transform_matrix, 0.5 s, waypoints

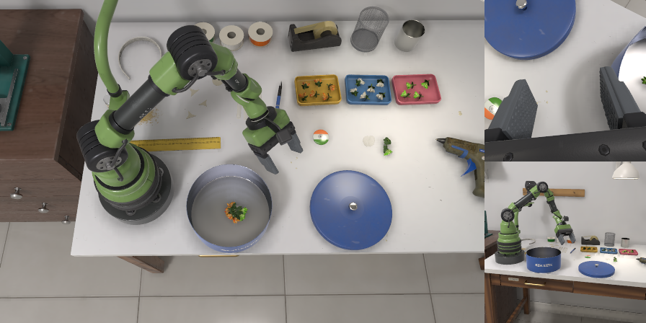R 355 35 882, 47 -53 -70, -75 -66 0, 66. Camera 259 -296 1689, 0 37 -93, 100 -1 0
matrix: 0.468 -0.749 0.468 0.355 -0.526 -0.662 -0.534 0.035 0.710 0.004 -0.704 0.882; gripper: 0.066

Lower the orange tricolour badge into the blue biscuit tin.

matrix: 0.454 -0.578 0.678 0.465 -0.323 -0.816 -0.479 0.148 0.830 -0.002 -0.557 0.819
